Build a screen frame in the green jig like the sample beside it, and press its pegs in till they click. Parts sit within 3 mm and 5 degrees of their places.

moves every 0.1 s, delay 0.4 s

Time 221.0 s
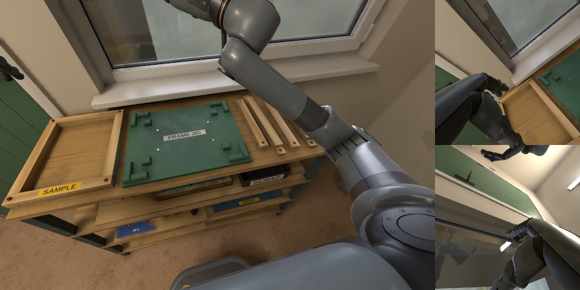C550 R473520379465507593416454472096t517487622i529606623m506607625r482607621e577578314 L389544322501600500526500403096t517513622i529394623m506393625r482393621e370550231 E486550

R544554504467506490500
R544549501470505491500e528486489
R542542497473505492500e527486488
R540535494475505493500e524487488
R537528490478504494500e521487489
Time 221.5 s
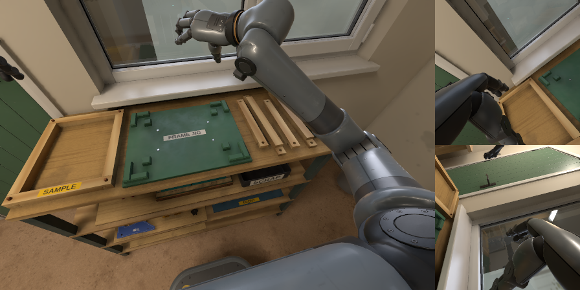C550 R487551379477571567411457515096t517487622i529606623m506607625r482607621e581579311 L389544322501600500525500403096t517513622i529394623m506393625r482393621e370550231 E486550

R533522488480504495500e518487490
R530518487482503495500e515488491
R525514487485502496500e513487492
R520510488487502497500
R516507489489502497500
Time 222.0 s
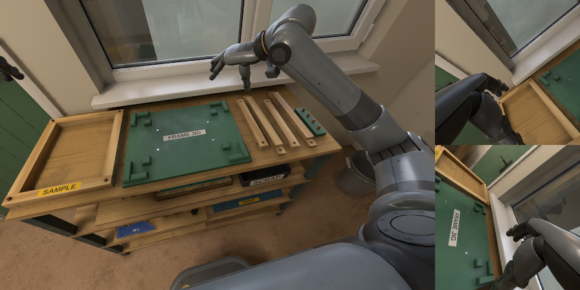C550 R509572375492596528409481537096t517487622i529606623m506607625r482607621e595573305 L389544322501600500525500403096t517513622i529394623m506393625r482393621e370550231 E486550

R513505491492501498500
R509503494495501499500e505494496
R505502497497501499500
R502500499498500499500
hold
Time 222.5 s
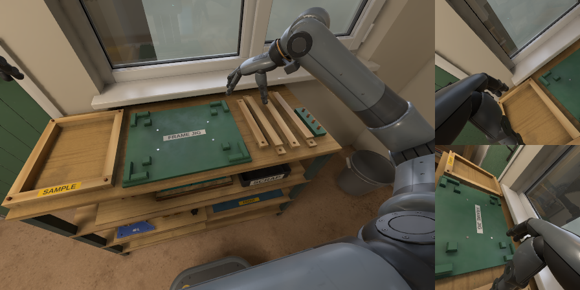C550 R521578367499600504410497543096t517487622i529606623m506607625r482607621e602568300 L389544322501600500525500403096t517513622i529394623m506393625r482393621e370550231 E486550

hold
hold
R505501502501498500500t500502501i500498501m500498500r500498500
R510502505501496500500t500507502i499493501m500492500r501492500
R517504509500494500500t500511501i499489501m500488500r501488500
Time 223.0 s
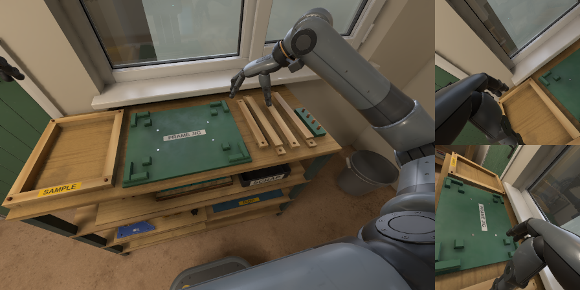C550 R523579366500600500410500544096t517487622i529606623m506607625r482607621e603566299 L389544322501600500526500403096t517513622i529394623m506393625r482393621e370550230 E486550

R523505512500491500500t500510501i499488500m500488500r501488500
R529506515500489500500t500512500i499489500m500488500r501488500
R533507518500487500500t500512500i499488500m500488500r501488500
R535508519500487500500t500511500i499488500m500488500r501488500
R535508519500487500500t500511500i499488500m500488500r501488500
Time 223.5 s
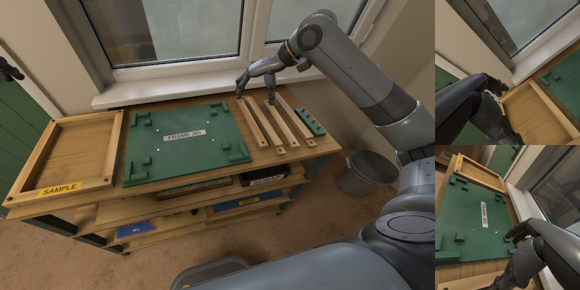C550 R528580369500600500407500537084t517496624i528596625m506597625r483597621e603567299 L389544322501600500525500403096t517513622i529394623m506393625r482393621e370550231 E486550

R534508518500486499500t500511500i499489500m500488500r501489500
R534509518500486499500t500510500i500495500m500495500r500495500
R534511519501487499500t500498500i500499500r500496500
R534514519501487499500t500508499i499493499m500496499
R532516517500486499500t500501500i500498500m500497500
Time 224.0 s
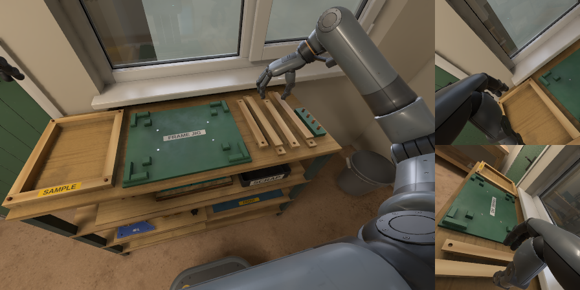C550 R546584378499600500401499514048t517513624i526577625m506579625r485578621e602567301 L389544322501600500525500403096t517513622i529394623m506393625r482393621e370550231 E486550

R531519516500486499500t500508499i500496500m500497500
R527522515501487500500t501521495i499490498m500494499
R522524512501489500500t499500500i500501500m500501500
R515524508500492499500t500494501m500502500
R509521505500496499500
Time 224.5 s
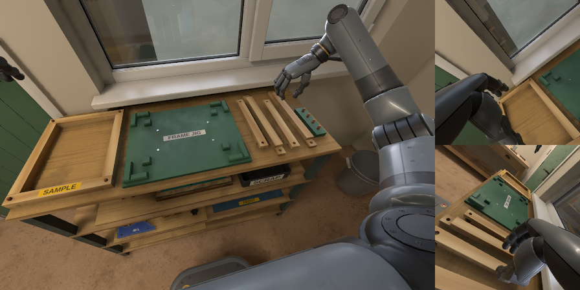C550 R564592388499600500401499487033t517521624i526570624m506572624r485572621e594564309 L389544322501600500526500403096t517513622i529394623m506393625r482393621e370550231 E486550

R504515503
R502509501501500499500i500501500
R501504500
hold
hold
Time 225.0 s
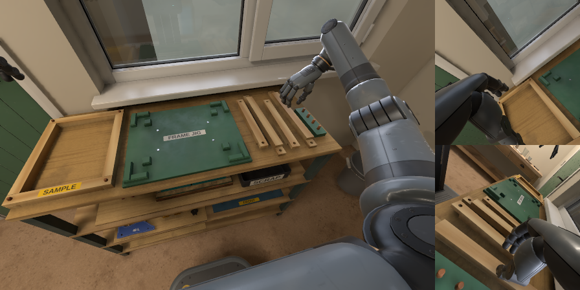C550 R573604393499600500404499473032t517522623i526571625m506572624r485572621e583560317 L389544322501600500526500403096t517513622i529394623m506393625r482393621e370550230 E486550

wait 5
R501505500
R502511500499499500500
R501516500
R500517500499500499500
R500515500
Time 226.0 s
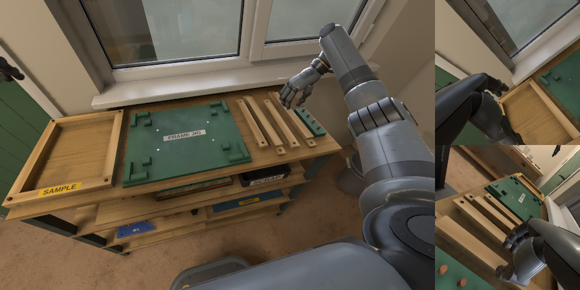C550 R573606393500600501404500473033t517522623i526572625m506572624r485572621e583561317 L389544322501600500526500403096t517513622i529394623m506393625r482393621e370550231 E486550

R501511500t500503500i500498500m500498500r500497500
R500506500t500505500i500496500m500496500r500495500
R500504500i500495500m500496500r500495500
R500502500t500504500i500501500m500496500r500496500
Rt500506499i500496499m500499500r500496500
